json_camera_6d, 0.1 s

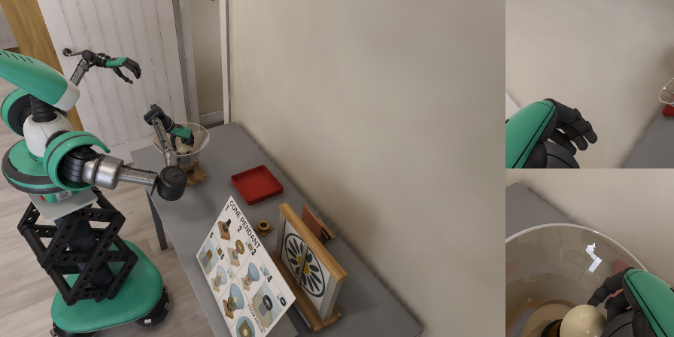R -303 -99 1552, -3 74 67, 91 -26 33, 40, tips 15 8 124, 15 80 125, 6 45 63, -10 43 56, -22 42 51. L -565 -426 1672, 61 66 44, -78 38 51, 35, tips 15 -22 124, 21 -72 125, 4 -72 125, -12 -72 121, -28 -75 109. Base. Camera 1141, 2 -75 -66
{"right": {"position": [-0.303, -0.099, 1.552], "rotation": [-0.413, -0.622, 0.666, 0.910, -0.256, 0.325], "gripper": 0.040, "thumb": [0.015, 0.008, 0.124], "index": [0.015, 0.080, 0.125], "middle": [0.006, 0.045, 0.063], "ring": [-0.010, 0.043, 0.056], "little": [-0.022, 0.042, 0.051]}, "left": {"position": [-0.565, -0.426, 1.672], "rotation": [-0.167, 0.652, -0.740, -0.776, 0.375, 0.506], "gripper": 0.035, "thumb": [0.015, -0.022, 0.124], "index": [0.021, -0.072, 0.125], "middle": [0.004, -0.072, 0.125], "ring": [-0.012, -0.072, 0.121], "little": [-0.028, -0.075, 0.109]}, "base": [0.000, 0.000, 0.000]}

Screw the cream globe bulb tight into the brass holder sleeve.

{"right": {"position": [-0.303, -0.099, 1.552], "rotation": [-0.775, -0.438, 0.455, 0.631, -0.502, 0.591], "gripper": 0.047, "thumb": [0.015, 0.003, 0.124], "index": [0.015, 0.088, 0.125], "middle": [0.006, 0.044, 0.067], "ring": [-0.010, 0.042, 0.059], "little": [-0.022, 0.041, 0.053]}, "left": {"position": [-0.564, -0.426, 1.671], "rotation": [-0.167, 0.652, -0.739, -0.776, 0.375, 0.506], "gripper": 0.035, "thumb": [0.015, -0.021, 0.124], "index": [0.021, -0.072, 0.125], "middle": [0.004, -0.072, 0.125], "ring": [-0.012, -0.072, 0.121], "little": [-0.028, -0.075, 0.109]}, "base": [0.000, 0.000, 0.000]}
